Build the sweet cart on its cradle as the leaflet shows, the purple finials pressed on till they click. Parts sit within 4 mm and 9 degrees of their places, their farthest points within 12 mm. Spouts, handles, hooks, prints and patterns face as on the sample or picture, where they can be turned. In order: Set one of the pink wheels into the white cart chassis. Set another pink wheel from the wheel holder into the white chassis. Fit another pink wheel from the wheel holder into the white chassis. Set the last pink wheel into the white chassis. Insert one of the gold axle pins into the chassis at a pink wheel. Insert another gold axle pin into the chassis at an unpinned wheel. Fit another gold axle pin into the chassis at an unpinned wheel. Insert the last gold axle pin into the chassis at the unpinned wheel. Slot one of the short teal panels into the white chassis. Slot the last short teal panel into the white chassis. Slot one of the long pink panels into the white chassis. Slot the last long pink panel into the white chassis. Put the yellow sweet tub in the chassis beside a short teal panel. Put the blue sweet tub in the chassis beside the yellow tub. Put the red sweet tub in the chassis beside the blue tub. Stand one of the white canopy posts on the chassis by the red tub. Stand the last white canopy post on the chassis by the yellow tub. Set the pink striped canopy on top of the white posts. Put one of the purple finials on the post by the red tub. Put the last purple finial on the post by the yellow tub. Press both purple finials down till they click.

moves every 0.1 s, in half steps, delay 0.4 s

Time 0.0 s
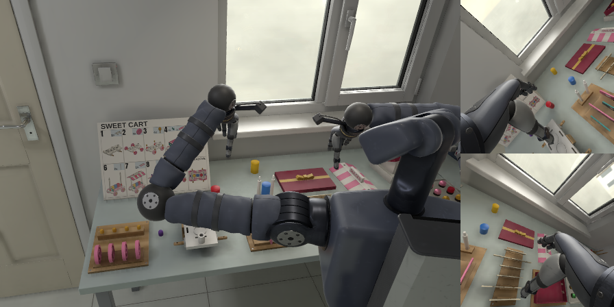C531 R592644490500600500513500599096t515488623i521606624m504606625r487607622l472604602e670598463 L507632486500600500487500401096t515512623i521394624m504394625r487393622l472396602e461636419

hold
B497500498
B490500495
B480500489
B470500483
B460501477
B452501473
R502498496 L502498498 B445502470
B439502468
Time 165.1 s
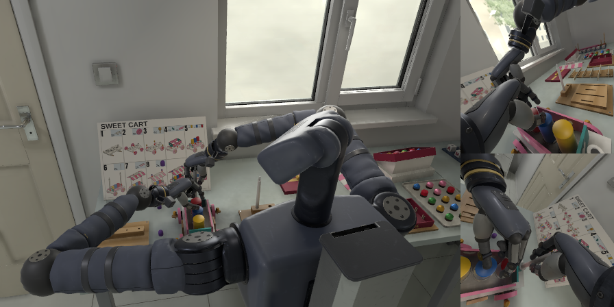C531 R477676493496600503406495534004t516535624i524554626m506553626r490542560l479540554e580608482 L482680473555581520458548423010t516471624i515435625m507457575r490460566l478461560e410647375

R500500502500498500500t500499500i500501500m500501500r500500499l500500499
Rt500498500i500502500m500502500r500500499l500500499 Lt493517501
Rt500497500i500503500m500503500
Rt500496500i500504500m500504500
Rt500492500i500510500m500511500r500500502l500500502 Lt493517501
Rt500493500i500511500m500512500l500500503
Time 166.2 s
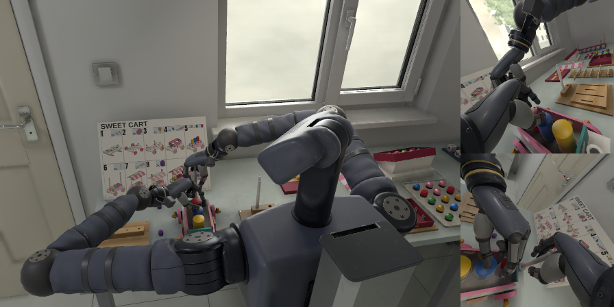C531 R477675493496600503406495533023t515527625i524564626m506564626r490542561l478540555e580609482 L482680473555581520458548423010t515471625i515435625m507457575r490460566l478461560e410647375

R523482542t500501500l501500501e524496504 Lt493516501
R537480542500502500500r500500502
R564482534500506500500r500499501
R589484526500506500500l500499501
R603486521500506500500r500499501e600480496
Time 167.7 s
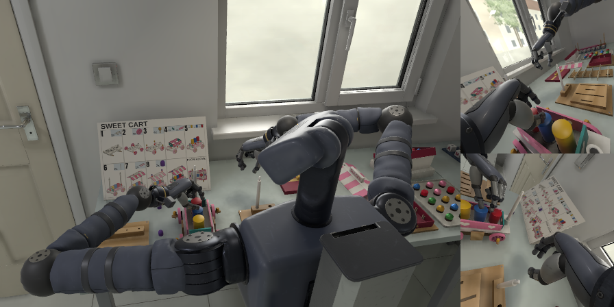C531 R527668506494600503411493545028t515526625i524568625m506568625r490540566l478539560e629606478 L482680473555581520458548423010t515471624i515435625m507457575r490460566l478461560e410647375

R484528473 Lt494514501
R482518473
R484516475 Lt494513502
R489508487
hold
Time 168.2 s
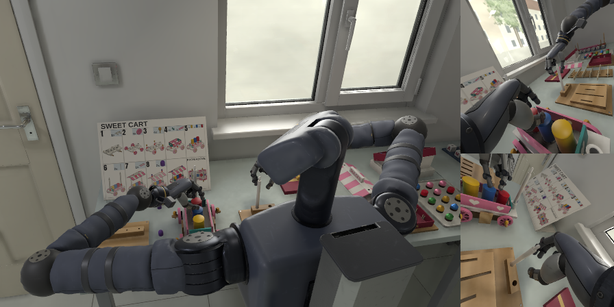C531 R537683501494600503413493548028t515526625i524568625m506568625r490540566l478539560e637613476 L482680473555581520458548423009t515471624i515435625m507457575r490460566l478461560e410647375

R498502502 Lt494513502
hold
Rt500505499i500497500m500496500
Rt500506499i500496500
Rt500505500m500496500
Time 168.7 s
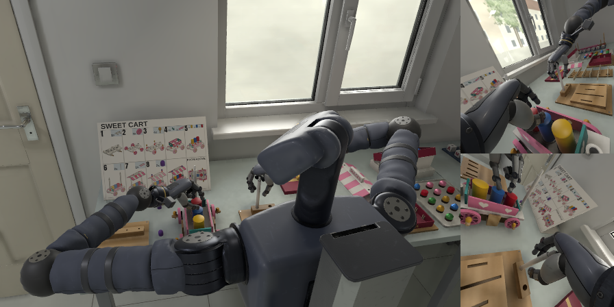C531 R534686496494600503413493548028t515526625i524568625m506568625r490540566l478539560e635614478 L482680473555581520458548423009t515470624i515435625m507457575r490460566l478461560e410647375

Rt500503500i500496500m500496500
Rt500502500i500496500m500496500
Rt500504500i500496500m500496500 Lt495514501
Ri500496500m500495500
Rt499503500i500496500m500495500
Rt499504500i500496500m500495500
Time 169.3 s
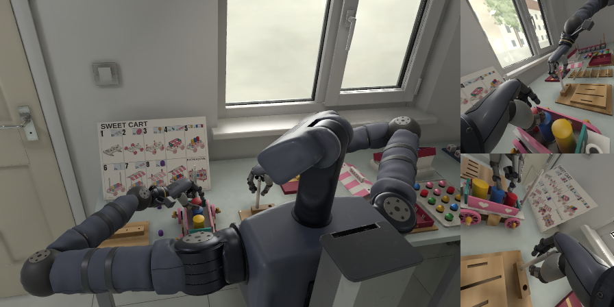C531 R534686496494600503413493548017t515531624i524563625m506563625r490540566l478539560e634614478 L482680473555581520458548423009t515470624i515435625m507457575r490460566l478461560e410647375

Ri500496500m500495500 Lt495513502
Rt500499500i500496500m500500499
Ri500495500m500501500
Ri499495500
Rt500504499i499500500m500499500
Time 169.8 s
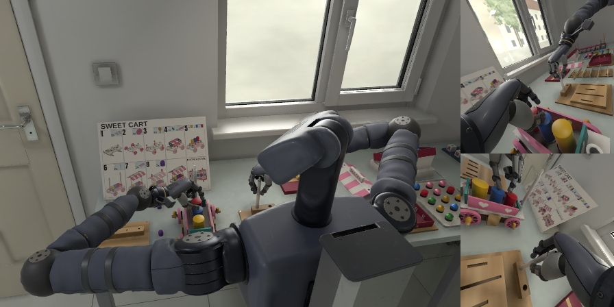C531 R534686496494600503413493548006t515535624i524557625m506557625r490540566l478539560e635614478 L482680473555581520458548423009t515470624i515435625m507457575r490460566l478461560e410647375

R500498500t501508498i499499499m500496499r500500499l500500499
R500484500t501508498m500496498r500500497l501500497
R498468502500502500500t501508498i499497498
R494458500t500508498i499496498m499495498r500500497
R489456491t500509497r500500497l501501497
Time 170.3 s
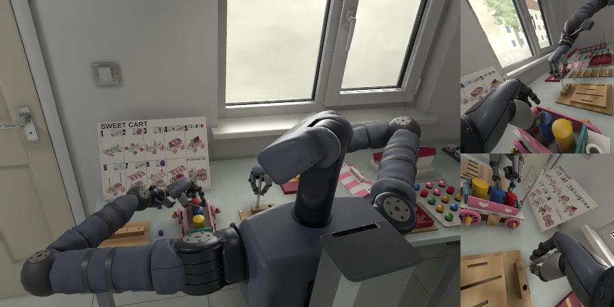C531 R534686496494600503413493548005t515535624i524553626m506557626r490540566l478539560e635614478 L482680473555581520458548423009t515470624i515435625m507457575r490460566l478461560e410647375

R470456472500502500500e472466500 Lt494513502
R449458453t500509497i499496499m500494497r499500497e451458507
R436460438500504498500r499500497l500500498e435458510
R430464431l500500498e425460509
R428468431500504500500t500510497m500493497r500501497l500500498e417460507
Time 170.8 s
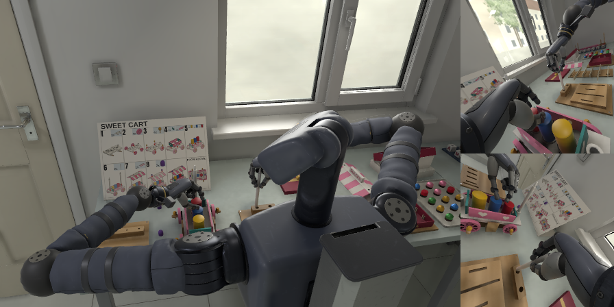C531 R532676494494600504413493549003t515537624i523553624m506557626r491540561l479540555e635610476 L482680473555581520458548423009t515470624i515435625m507457575r490460566l478461560e410647375

R426468431i499496498l500501498e412460502
R426470429498504500500t500511496i499495498e408462496
R426472429498504500500t500512496m500492496r500501499l500501499e406464490
R426474429500504502500r500502499l500501499e405466482
R428476429500504502500e405468476
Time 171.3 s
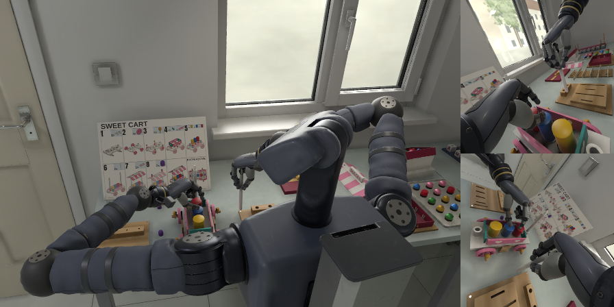C531 R515666477494600504415493552002t515537624i523553625m506556625r490540558l479540552e617599478 L482680473555581520458548423008t515470624i515435625m507457575r490460566l478461560e410647375

R430482429500504500500
R434488436500504500500
R449502453
R468518470 Lt495514502
R485530487
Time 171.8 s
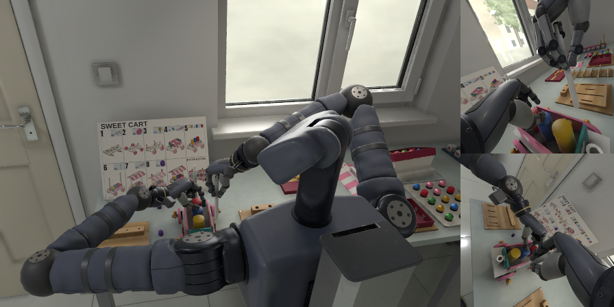C531 R495658457494600504417493556002t515537624i523552624m507556625r490543556l478542551e592589475 L482680473555581520458548423008t515470624i515435625m507457575r490460566l478461560e410647375

R496534500e482508499
R500524504e492504499 Lt495515501
Lt494515501
hold
Ri499497499m499491496
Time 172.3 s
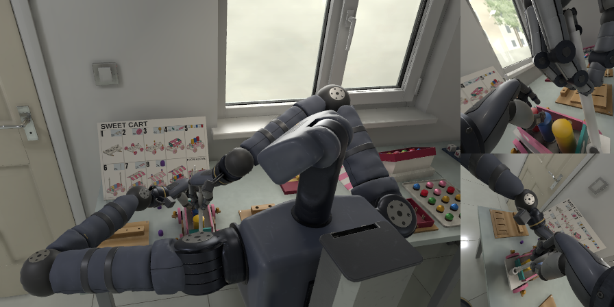C531 R485662447494600504418493557002t515537624i523552624m507556625r490543556l478542551e575588470 L482680473555581520458548423008t515469624i515435625m507457575r490460566l478461560e410647375

hold
hold
hold
R498502504
hold
hold
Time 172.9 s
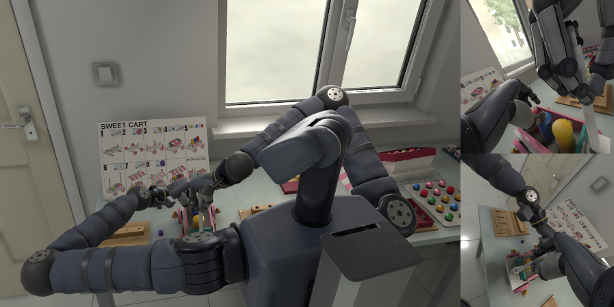C531 R485664447494600504418493557002t515537624i523552625m507556625r490543556l478542551e574589470 L482680473555581520458548423009t515470624i515435625m507457575r490460566l478461560e410647375

hold
R498504500502502500500
R498508500504502500500
R498514500504500500500
R498518502
Rt499512496m499491495
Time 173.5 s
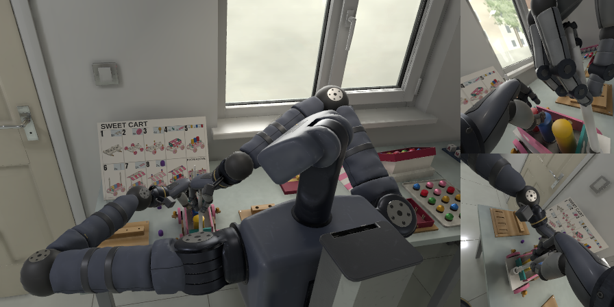C531 R485664447494600504418493557002t515537624i523553625m506556625r490543556l478542551e574589470 L482680473555581520458548423009t515470624i515435625m507457575r490460566l478461560e410647375

R500504502 Lt494515501
hold
hold
R498516502 Lt494515502
R498528502498500498500e491528515
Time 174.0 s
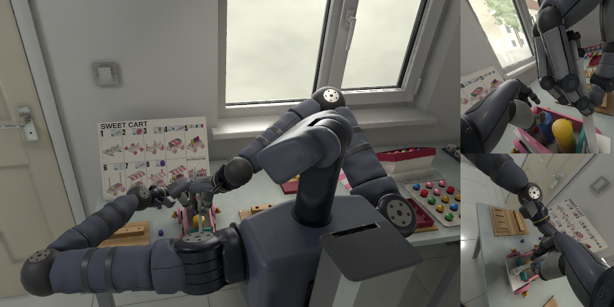C531 R485667447494600507418491557002t515537624i523552625m506556625r490543556l478542551e572590470 L482680473555581520458548423009t515470624i515435625m507457575r490460566l478461560e410647375

R500536502496500496500e491544523
R500538504e491542519
R500538502498500498500e491536515
R500536502496500498500e491536515 Lt495515502
R500534502e491538515 L500514502
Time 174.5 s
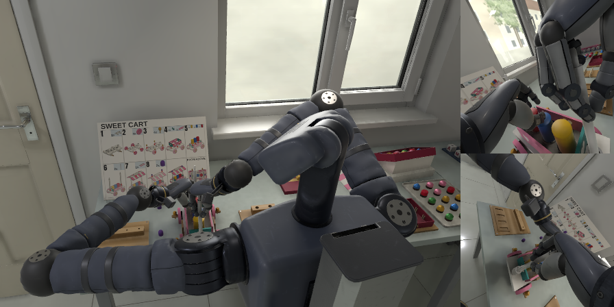C531 R485669447494600506418492557001t515538624i523552625m506556625r490543556l478542551e571592471 L482680473555581520458548423009t515470624i515435625m507457575r490460566l478461560e410647375

R500534502498500496500e491538513
R500534502498500496500t498512496i500498500m500492497e493538514
R498530504e493536512
R500524504
R500522504498502498500t502514495i499496498m500494498 Lt496515501
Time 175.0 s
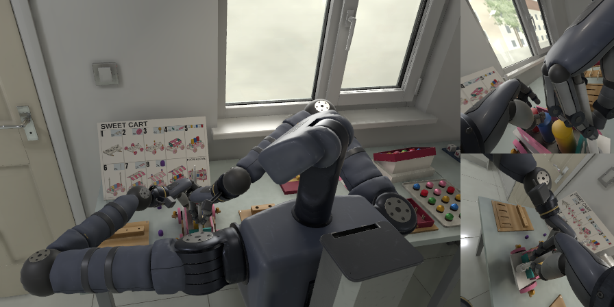C531 R485676447496600504418494557001t515538624i523552624m506556624r490543556l478542551e569601476 L482680473555581520458548423009t515470624i515435625m507457575r490460566l478461560e410647375

hold
hold
R500514504t501512496i499497499m500495498
R500506504t501510497i499499499m500496498
R500500504t500508498m500496499 Lt497514502
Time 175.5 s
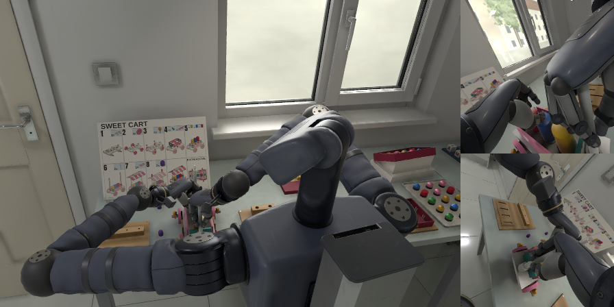C531 R485679447496600503418495558001t515537624i524551625m506555624r490543556l478542551e569607478 L482680473555581520458548423009t514470624i515435625m507457575r490460566l478461560e410647375

R500496502t500507498i499499499m500497499
R500490502t500506499i499499500r499500501l500500501
R500484502t500503499i500499500m500498499r500500502l501499502
R498486504m500497499r500499503l501499503
Ri499497499 Lt495514502
Rt500505499r500499502
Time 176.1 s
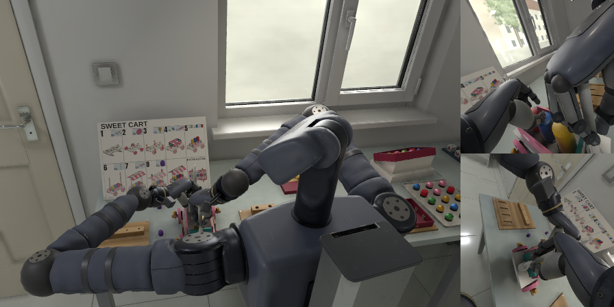C531 R485678447497600503418496558002t515537624i524553625m506556625r490543556l478542551e569606478 L482680473555581520458548423009t516470624i515435625m507457575r490460566l478461560e410647375

Ri499498499
R500500500t500504499m500498499
R500500500500498500500t500501500i500499500m500499500
Rt500499500i500501500m500501500r500500499 Lt495514502
R500500502t500497500i500502500m500502500
Rt500496500i500504500m500504500
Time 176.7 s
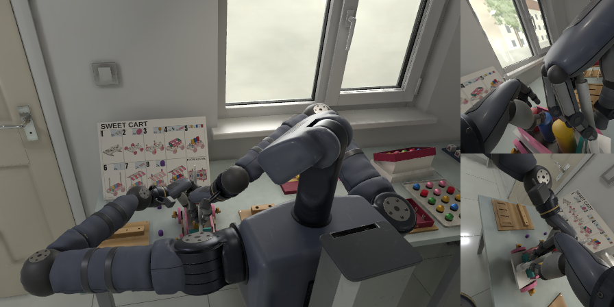C531 R485676447497600503419496558004t515536625i523554625m506556626r490541560l479541554e570605478 L482680473555581520458548423009t516470624i515435625m507457575r490460566l478461560e410647375

Rt500495500i500505500m500504500 Lt494514502
Rt500491499i500512500m500510499r500500502l500500502
Rt500493499r500498503l500500503
Rr500498504
Rr500498503
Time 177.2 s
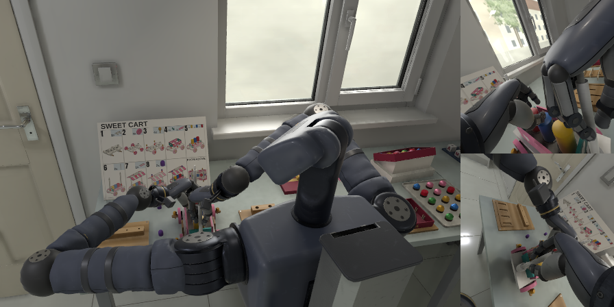C531 R485676447497600503418496557010t515533625i524557625m506559626r490541559l479541554e570605478 L482680473555581520458548423009t516470624i515435625m507457575r490460566l478461560e410647375

R502500504r500500502l500500502 L500512502
R509492517r500500502 L500496502t494515501
R520484531500502500500 L500480500
R534484540500508500500r500500502l500499501 L500470500498496504500
R545486543500514500500r500501502l501498502e552486509 L498464498498492508500t500501500
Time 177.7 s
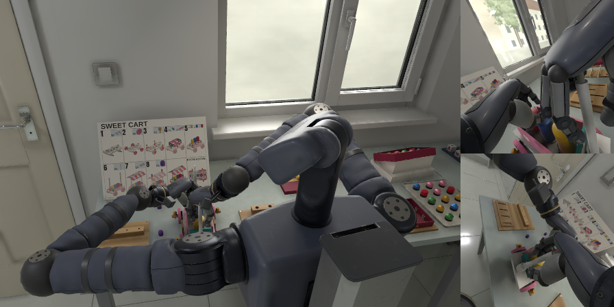C531 R485676447497600503418496557028t515525624i524568625m506568625r490539563l479541557e570605478 L482680473555581520458548423009t515470625i515435625m507457575r490460566l478461560e410647375

R563490548500524500500e561484510 L492460496497488512500t504490499
R577496553500532500500e567490510 L482458493495482516500t505488499
R585502555500536498500e570492508 L477460491491478519500t504490499
R587504558500536498500e570496504 L471464490489476519500
R587502558500536498500e576500505 L469466490489474517500
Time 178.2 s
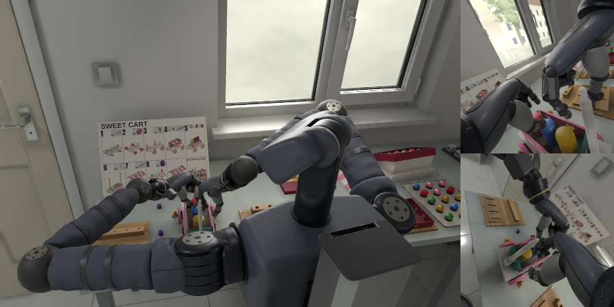C531 R493672457497600503423496563028t515525624i524568625m506568625r490540566l479539559e579603480 L481674473551584521459545420021t510483626i515435625m507457575r490460566l478461560e409644374

R589504556498536498500e576502501 L467468490489474517500
R589504556498538500500e578504497 L464468492487476517500
R589506556500538500500e575506493 L464470492487476517500
R587504556500536498500e573506489 L466470492485474517500
R587504556500536498500e571508486 L467470490485474515500
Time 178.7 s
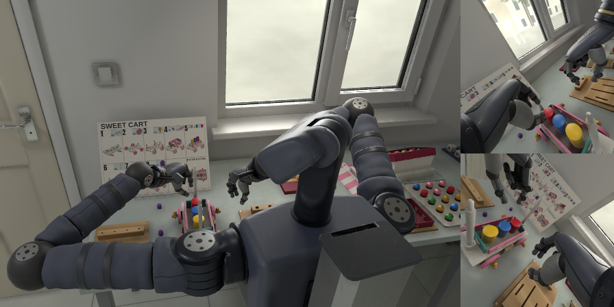C531 R517672472499600503448497585028t515525624i524568625m506568625r491540567l479539560e599602482 L473664470531592522471531410010t515471624i515435625m507457575r490460566l478461560e409637370

R589506556500536498500e571512484 L464470492483474515500
R589506556500536500500e569514480 L464470492483474515500
R589504556500538500500 L466472492483474513500
R589504556500538498500 L468474492483476511500
R587506556500536498500 L474478494486480507500
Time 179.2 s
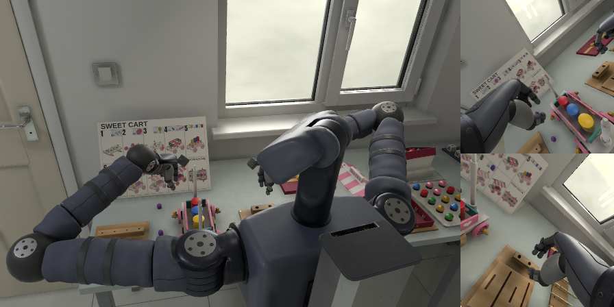C531 R541674487500600503480497598028t515525624i524568625m506568625r491540567l479539560e620604480 L462656467512598515490516402010t515471624i515435625m507457575r490460566l478461560e409633372

R589506556500536500500e556518473 L482486497490486505500
R589506556500536500500e552516473 L490492497
R589506554500536500500e544518475 L498498498498498502500
R589508554498538500500e540518476 L500500500
R589506554500538500500
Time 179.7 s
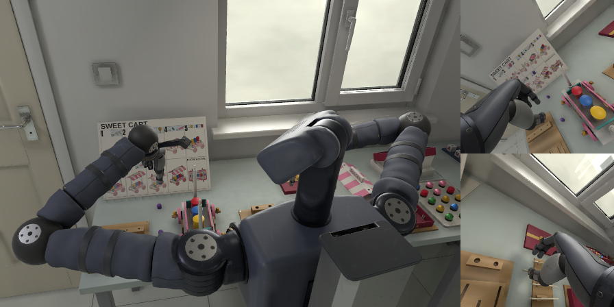C531 R565675502501600502514498599028t515525624i524568625m506568625r491540567l479539560e638609474 L454649465501600502511502401010t515471624i515435625m507457575r490460566l478461560e409628379

R589506554500536498500
R587508556500536498500
R587510556500536500500e517512487
R589510554500536500500e511506491
R589508554500538500500
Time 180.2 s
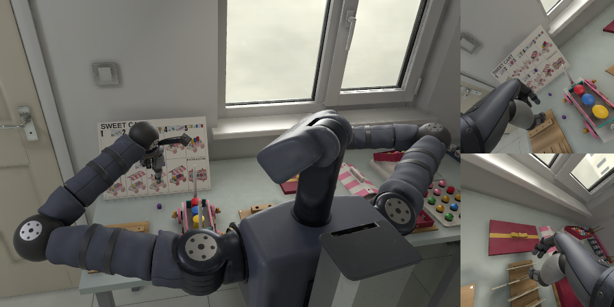C531 R589677517501600501547499588028t515525624i524568625m506568625r491540567l479539560e651614467 L453649465500600500513500401010t515471624i515435625m507457575r490460566l478461560e409628380

R589512554500538500500
R587514554500536500500
R587516556502536498500
R587518556502536498500e485506515
R585522551500536500500e479504521
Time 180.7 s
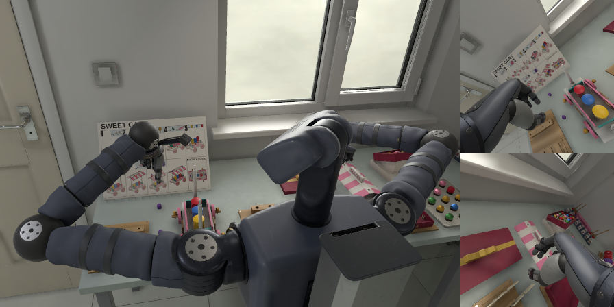C531 R613680532500600500575500567028t515525624i524568625m506569625r491540567l479539560e656618464 L453649465500600500513500401010t515471624i515435625m507457575r490460566l478461560e409628380

R575528547500534500500
R564536540502530500500
R539540524502520500500
R515538509502510500500
R504522502
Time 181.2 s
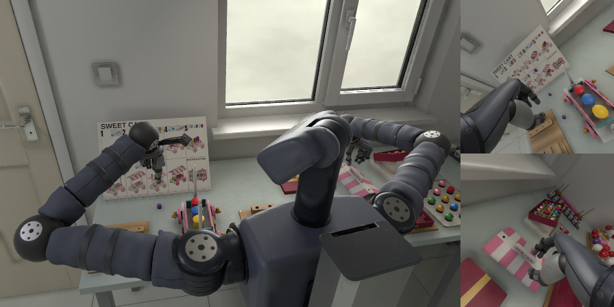C531 R637685546500600499593500538028t515525624i524568625m506569625r491540567l479539560e653620467 L453649465500600500513500401010t515471624i515435625m507457575r490460566l478461560e409628380

R500506500500500498500
hold
hold
hold
hold
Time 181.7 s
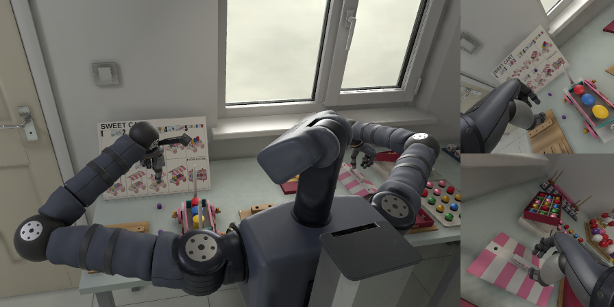C531 R644693551500600500597500526028t515525624i524568625m506569625r491540567l479539560e649625471 L453649465500600500513500401010t515471624i515435625m507457575r490460566l478461560e409628380

hold
R500498498
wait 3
R500514500
R498528500e500518502
R498534502e500520500
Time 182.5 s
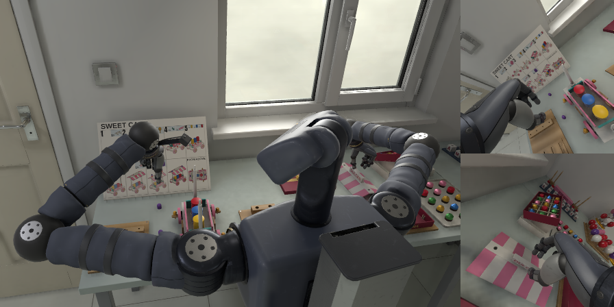C531 R644693550500600500597500526028t515525624i524568625m506569625r491540567l479539560e649625471 L453649465500600500513500401010t515471624i515435625m507457575r490460566l478461560e409628380

R502534500
R500530500
R498524500
R500514500
hold
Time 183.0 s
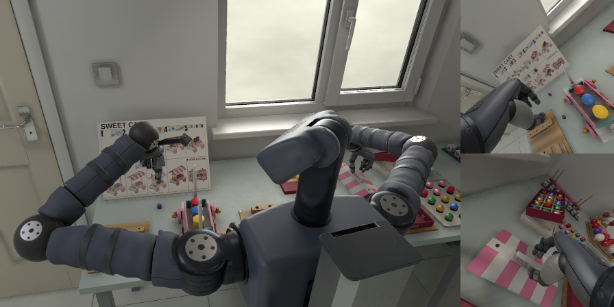C531 R644699550500600500597500526028t515525624i524568625m506569625r491540567l479539560e649627472 L453649465500600500513500401010t515471624i515435625m507457575r490460566l478461560e409628380

hold
hold
Rt500504500i500495500m500496500
R500500500500498502500
Ri500495500m500495500
Rt500503500i500495500m500495500
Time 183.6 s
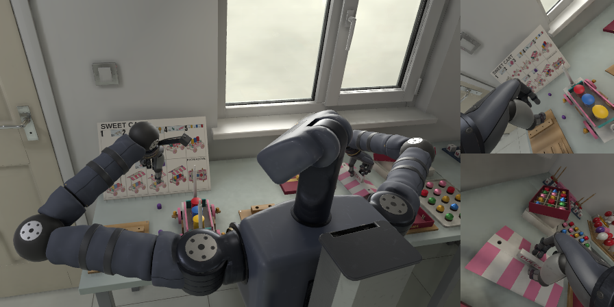C531 R644703550500600500597500526028t515525624i524568625m506569625r491540567l479539560e648630472 L453649465500600500513500401010t515471624i515435625m507457575r490460566l478461560e409628380

Rt500503500i500495500m500495500
Ri500495500m500495500
Rt500503500i500495500m500495500
Rt500503500i500495500m500495500
Rt500503500i500494500m500495500
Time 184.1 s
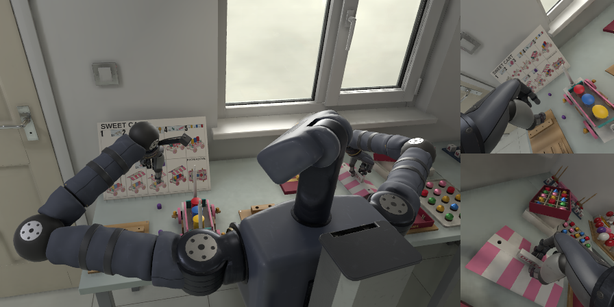C531 R644703550499600500596501527017t515529624i524561625m506562625r491540567l479539560e648630472 L453649465500600500513500401010t515471624i515435625m507457575r490460566l478461560e409628380

R498500500500502500500t499499500i500499499m500495500
Rt500504499i499497499m500499499r500500499l500500499
R500498500t501512497i499495498m500497498r500500497l500500498
R500482498500496500500t502519494i498493497m499495496l500500497
R498462498502492500500i498492497m499493496r500500497l501500497
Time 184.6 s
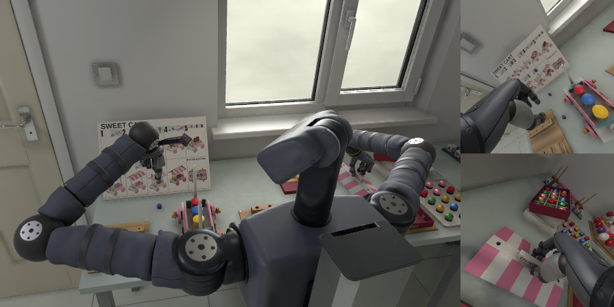C531 R644703551500600500596501527009t515531624i524555626m506556626r491540567l479539560e648630472 L453649465500600500513500401010t515471624i515435625m507457575r490460566l478461560e409628380

R490442495502482500500t502517494i498490496m499491496r500500497
R483432491500472500500l501501497
R469430484500466500500r499500497
R457434477500464500500r499500497l500500498e526472472
R448438473500464500500m500492496l500500498e522478475
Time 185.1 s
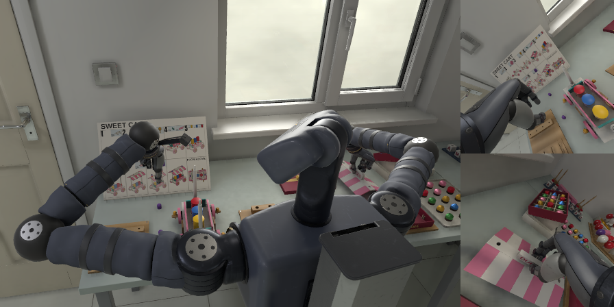C531 R643698550499600500595500530007t515533624i523555626m506556625r491540563l479539557e650628471 L453649465500600500513500401010t515471624i515435625m507457575r490460566l478461560e409628380

R440444470500464500500r500501497l500500498e519486477
R436452468500462500500e515488481
R434456468500462500500
R434460468498462500500r500501499l500501499
R432462466498462500500
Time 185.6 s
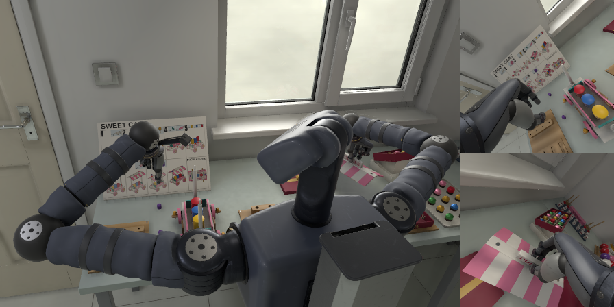C531 R632680545500600500581500559007t515533624i524555625m506555625r490540559l479539554e657622463 L453649465500600500513500401010t515471624i515435625m507457575r490460566l478461560e409628380

R430466464500464500500
R428468465500464500500r500501499l500501499
R428470465500462500500
R426472465500462502500e494484502
R426474463498464502500r499501499e492480503
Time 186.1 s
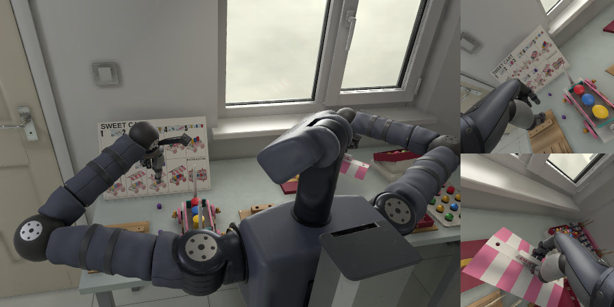C531 R614669536500600500555500583007t515533624i524555625m506555625r490541557l479541552e660620460 L453649465500600500513500401010t515471624i515435625m507457575r490460566l478461560e409628380

R426474463498464500500e490482507
R426474463500462500500e488482507
R426476463500462502500
R426478463500462502500
R426480463500462500500
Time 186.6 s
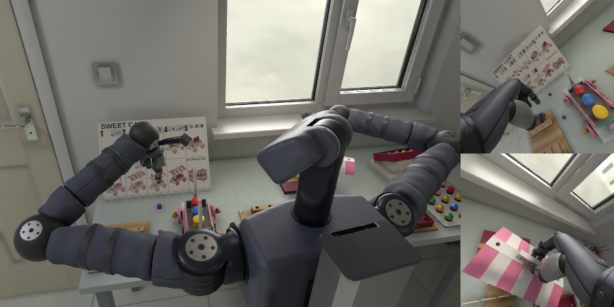C531 R594662526500600500523500597007t515533624i524555625m506555625r490542556l478541551e659616460 L453649465500600500513500401010t515471624i515435625m507457575r490460566l478461560e409628380

R426480463500462500500
R426480463500464500500
R426482463500464502500e471478516
R424482461500462500500e469476516
R424482461500462500500e463480520
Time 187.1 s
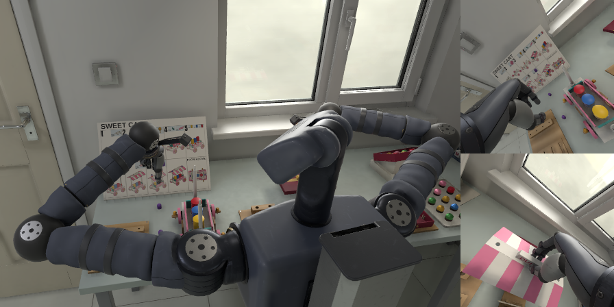C531 R574656516501600500488500599007t515533624i524555625m506555625r490543556l478541551e654612463 L453649465500600500513500401010t515471624i515435625m507457575r490460566l478461560e409628380

R426482463500464502500e463484520
R426482463498464502500e461484520
R426482463500462500500e457484521
R424484463500462500500e455486521
R424484463500462502500e453488521
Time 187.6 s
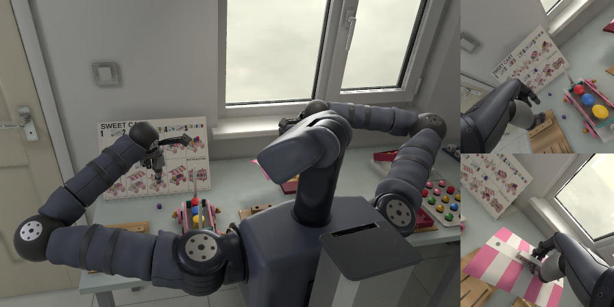C531 R554651506501600501455500589007t515533624i524555625m506555625r490543556l478541551e646607468 L453649465500600500513500401010t515471624i515435625m507457575r490460566l478461560e409628380

R424484463500464502500e451490521
R426484463500464502500e447492521
R426486461500462500500e443494520
R424486461500462500500e441494518
R424486463500464502500e437498518
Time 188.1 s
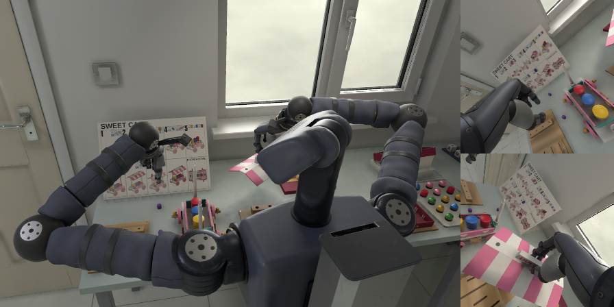C531 R533646496500600500426500568007t515533624i524555625m506555625r490543556l478541551e634603474 L453649465500600500513500401010t515471624i515435625m507457575r490460566l478461560e409628380

R426488463500464502500e435502516
R426488463500462500500e431504516
R424488461500462500500e427506513
R424492461500464502500e425510511
R424494461500464502500e423514507
